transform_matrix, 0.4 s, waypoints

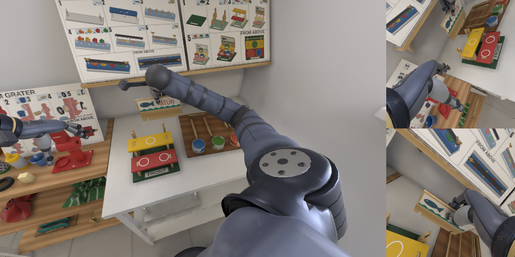R 594 -331 240, 20 -11 -97, 84 -49 23, 2, tips 15 39 124, 21 56 126, 4 56 125, -12 57 122, -28 67 109. L 608 17 213, 0 0 -100, -37 93 0, 96, tips 15 12 123, 21 -106 124, 4 -106 125, -13 -107 122, -28 -104 102. Base. Head -45 44. Camera 108 -58 591, 51 -51 -70, -71 -71 0
right matrix: 0.498 0.843 0.202 0.594 0.867 -0.485 -0.113 -0.331 0.002 0.232 -0.973 0.240; gripper: 0.002; thumb: 0.015 0.039 0.124; index: 0.021 0.056 0.126; middle: 0.004 0.056 0.125; ring: -0.012 0.057 0.122; little: -0.028 0.067 0.109
left matrix: -0.927 -0.374 -0.001 0.608 -0.374 0.927 0.002 0.017 0.000 0.002 -1.000 0.213; gripper: 0.096; thumb: 0.015 0.012 0.123; index: 0.021 -0.106 0.124; middle: 0.004 -0.106 0.125; ring: -0.013 -0.107 0.122; little: -0.028 -0.104 0.102
base: 0.000 0.000 0.000
head: -0.787 0.769

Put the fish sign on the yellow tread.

right matrix: 0.477 0.855 0.201 0.593 0.879 -0.466 -0.104 -0.259 0.004 0.227 -0.974 0.254; gripper: 0.000; thumb: 0.014 0.050 0.121; index: 0.021 0.052 0.125; middle: 0.005 0.051 0.122; ring: -0.012 0.057 0.121
left matrix: -0.927 -0.374 -0.001 0.607 -0.374 0.927 0.002 0.016 0.000 0.002 -1.000 0.213
